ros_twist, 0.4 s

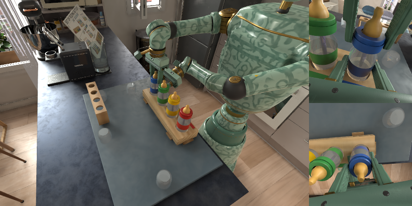R 523 -157 140, -1 0 -100, 15 -99 0, 48. L 518 -158 77, 93 10 -35, 10 -99 0, 51. Base. Camera 824 386 572, -35 -63 -69, -89 45 3

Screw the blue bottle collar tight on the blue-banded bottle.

right_twist: {linear: {x: 0.000, y: -0.002, z: -0.001}, angular: {x: -0.01, y: -0.01, z: -0.02}}
right_gripper: {position: 0.062}
left_twist: {linear: {x: 0.000, y: 0.000, z: 0.000}, angular: {x: 0.00, y: 0.00, z: 0.00}}
left_gripper: {position: 0.039}
cmd_vel: {linear: {x: 0.000, y: 0.000}, angular: {z: 0.000}}
